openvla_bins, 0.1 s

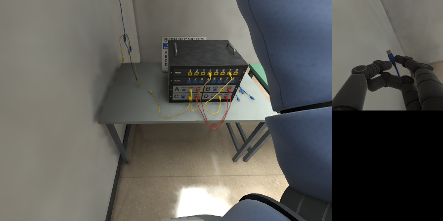R -284 -909 565, -31 -58 76, 83 22 51, 0, tips 0 0 169, 15 26 178, -15 -24 120. Base. Head -14 46. Camera 1571, 0 -69 -73

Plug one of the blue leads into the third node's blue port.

128 128 128 128 128 128 0 128 128 128 128 128 128 128 128 128 128 128 128 128 128
